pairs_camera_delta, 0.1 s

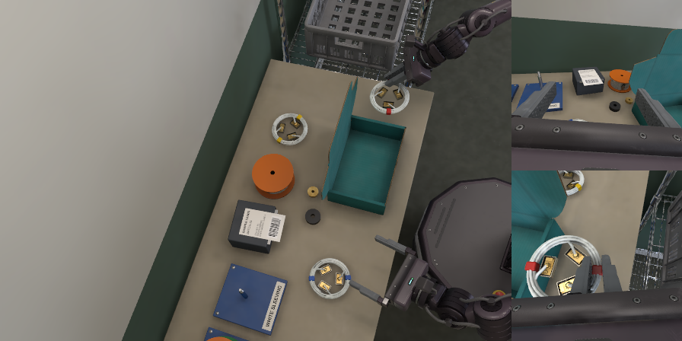R 384 -261 1510, -58 32 75, 1 -91 40, 14. L 255 209 1201, -79 -38 48, 54 -80 25, 110. Base. Camera 1441, -14 -40 -91

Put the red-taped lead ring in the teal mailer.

R: position x=-11 y=+28 z=-33 rotation rx=-0.9 ry=+3.1 rz=-2.3 grip=-10 | L: position x=+0 y=+0 z=+0
